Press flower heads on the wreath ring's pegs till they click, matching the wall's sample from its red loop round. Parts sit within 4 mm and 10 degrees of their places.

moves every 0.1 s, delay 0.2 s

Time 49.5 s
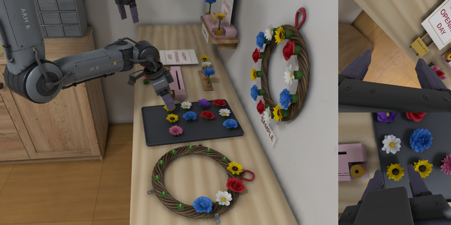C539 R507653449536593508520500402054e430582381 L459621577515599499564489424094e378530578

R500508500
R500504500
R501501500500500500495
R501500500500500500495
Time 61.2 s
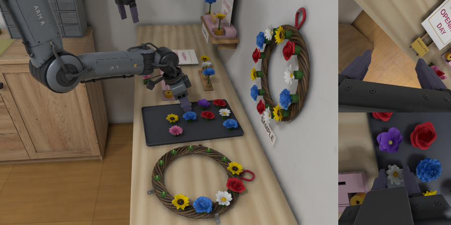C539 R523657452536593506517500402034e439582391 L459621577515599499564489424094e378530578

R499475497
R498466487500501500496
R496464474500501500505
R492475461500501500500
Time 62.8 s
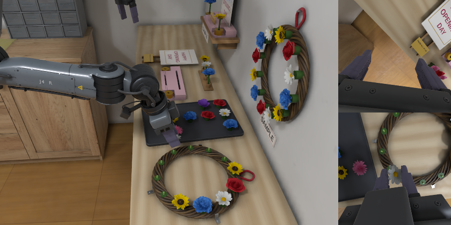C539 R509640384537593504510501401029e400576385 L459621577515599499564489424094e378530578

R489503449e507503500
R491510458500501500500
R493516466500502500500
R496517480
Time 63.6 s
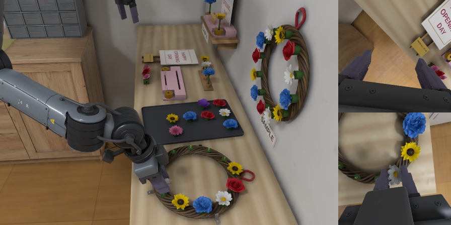C539 R504648357537593503508500400029e403576381 L459621577515599499564489424094e378530578

hold
R500505500
R500509500
R500508500
R500505500
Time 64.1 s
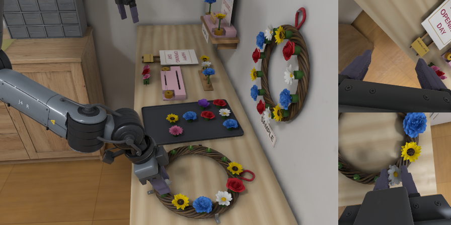C539 R503650357537593503508500400029e403576380 L459621577515599499564489424094e378530578

R500503500
hold
hold
R500501500500500500520
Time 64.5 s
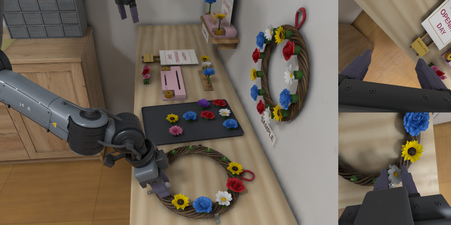C539 R504652357537593503508500400029e403576380 L459621577515599499564489424094e378530578

hold
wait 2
R500500500
hold
R502493500
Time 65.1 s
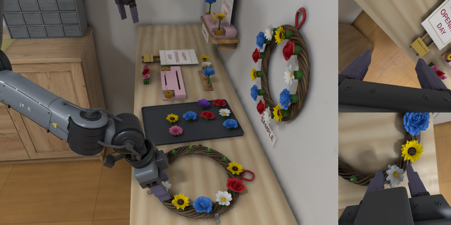C539 R504652357537593503508500400049e403576380 L459621577515599499564489424094e378530578

R506483500
R507481500500500500464
R504488500
hold
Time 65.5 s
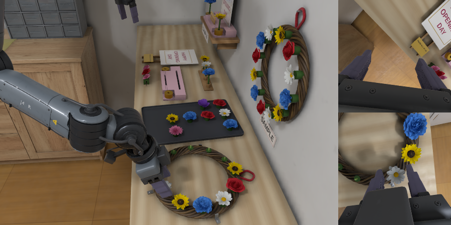C539 R505646357537593503508500400049e404577381 L459621577515599499564489424094e378530578

R499499500
hold
hold
hold
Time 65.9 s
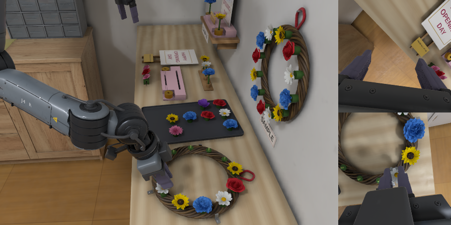C539 R505645357537593503508500400013e404577381 L459621577515599499564489424094e378530578

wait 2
R500504500
R500508500
R499509500
R499508500
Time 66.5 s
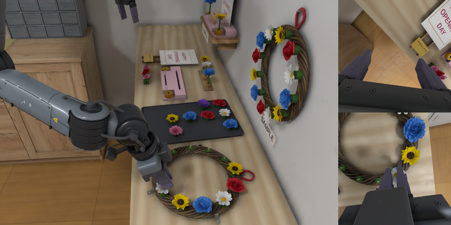C539 R505647357537593503508500400013e404577380 L459621577515599499564489424094e378530578

R499508499
R498507499
hold
hold
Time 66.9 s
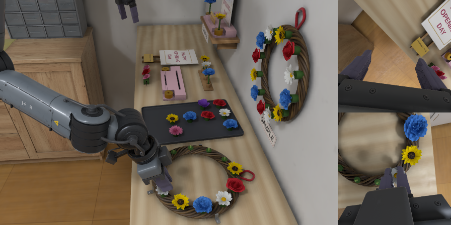C539 R505649357537593503508500400013e404577380 L459621577515599499564489424094e378530578

R501494505500502501500
R504486512500505501540
R513485527499506500540
R519490538499507499540
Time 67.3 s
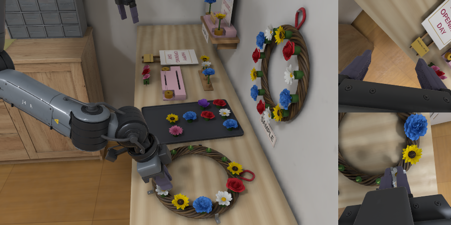C539 R506646360536593502504500400013e404577382 L459621577515599499564489424094e378530578

R521495545500507499540
R520498545500508500526
R520499545500508500500
R520500545500508500500
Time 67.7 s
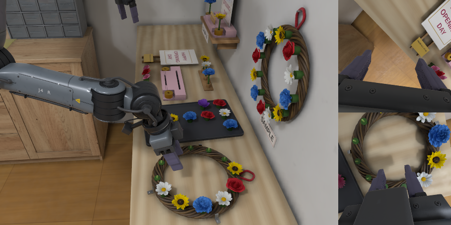C539 R515643378537593497493500400053e405577381 L459621577515599499564489424094e378530578

R520500545500508500500
R520500545500508500500
R520500545500507500500
R520500545500507500500
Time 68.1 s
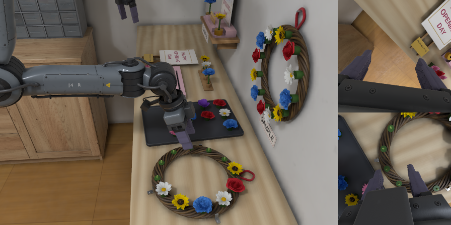C539 R524643398536593493481500402054e420580373 L459621577515599499564489424094e378530578

R520500545500508500500
R520500545500508500500
R520500546501507500500
R520500545501507500500
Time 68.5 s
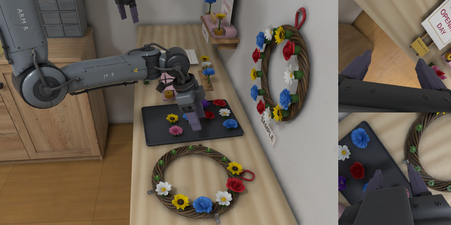C539 R533643418535593488470499405054e441581378 L459621577515599499564489424094e378530578

R517503541500508500500
R515506534500507500500
R509510522500505500500
R503512510500503500500
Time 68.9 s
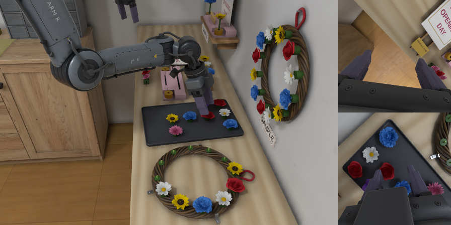C539 R541645436534593485459500409054e455579393 L459621577515599499564489424094e378530578

R500508503500502500500
hold
R501500500
hold
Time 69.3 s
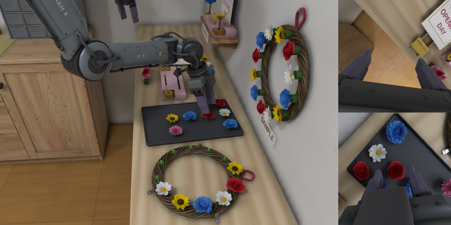C539 R542648439533593483456500410054e456578398 L459621577515599499564489424094e378530578

R500502499
R500511499
R500520499
R499520500
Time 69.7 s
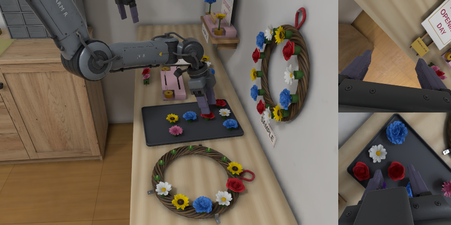C539 R542650439533593483456500410054e456578398 L459621577515599499564489424094e378530578

R500514500500500500495
R500507500
R500503500
hold
